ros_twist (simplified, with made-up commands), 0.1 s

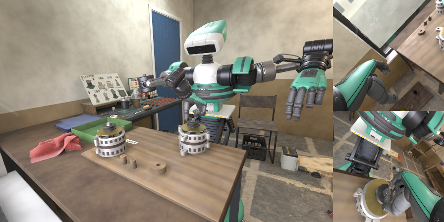R 401 71 144, 0 0 -100, -92 38 0, 9, tips 17 29 107, 18 62 108, 7 44 74, -10 41 66, -21 39 59. L 400 418 221, 1 0 -100, -98 22 -1, 68, tips 15 -5 124, 24 -88 125, 6 -88 125, -10 -40 66, -21 -39 59. Base. Camera 1018 360 371, -79 -56 -25, -57 82 -5

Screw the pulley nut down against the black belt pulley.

right_twist: {linear: {x: 0.000, y: 0.000, z: 0.000}, angular: {x: 0.00, y: 0.00, z: 0.00}}
right_gripper: {position: 0.000}
right_thumb: {thumb_x: 0.016, thumb_y: 0.026, thumb_z: -0.009}
right_index: {index_x: 0.010, index_y: -0.027, index_z: 0.001}
right_middle: {middle_x: 0.000, middle_y: 0.008, middle_z: -0.015}
right_ring: {ring_x: 0.000, ring_y: 0.000, ring_z: 0.000}
right_little: {little_x: 0.000, little_y: 0.000, little_z: -0.010}
left_twist: {linear: {x: 0.000, y: 0.000, z: 0.000}, angular: {x: 0.00, y: 0.00, z: 0.00}}
left_gripper: {position: 0.068}
left_thumb: {thumb_x: 0.000, thumb_y: 0.000, thumb_z: 0.000}
left_index: {index_x: 0.000, index_y: 0.000, index_z: 0.000}
left_middle: {middle_x: 0.000, middle_y: 0.000, middle_z: 0.000}
left_ring: {ring_x: 0.000, ring_y: 0.000, ring_z: 0.000}
left_little: {little_x: 0.000, little_y: 0.000, little_z: 0.000}
cmd_vel: {linear: {x: 0.000, y: 0.000}, angular: {z: 0.00}}
